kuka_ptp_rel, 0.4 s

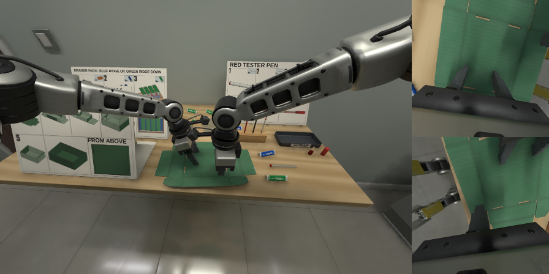R joints 116 15 -125 106 111 -59 -13, 389 -48 49, -1 0 -100, 100 0 -1, 0. L joints 103 21 -122 86 118 -49 -39, 483 39 16, 1 -32 -95, -100 -1 0, 53. Torso joints 379. Base. Head 0 40. Camera 123 0 412, 77 0 -64, 0 -100 0

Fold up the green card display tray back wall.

R: PTP_REL {A1 -3.11, A2 -1.25, A3 -0.72, A4 -6.18, A5 0.20, A6 -0.18, A7 -4.19}
R: GRIP(0.1)
